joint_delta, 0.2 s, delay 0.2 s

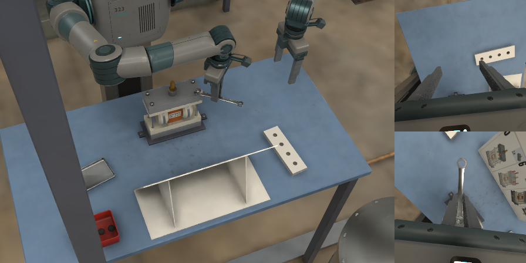R joints 106 -2 -87 84 -73 93 -136, 530 148 1079, -2 1 -100, 68 -73 -2, 15. L joints 116 61 -94 104 107 -105 -47, 537 400 1119, 0 0 -100, 100 -3 0, 98. Torso joints 672. Base. Camera 1532 -395 2420, -53 26 -81, 39 92 3

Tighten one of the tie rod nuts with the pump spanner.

R513532477515504489709485 L500497500501501500503500 B500500500
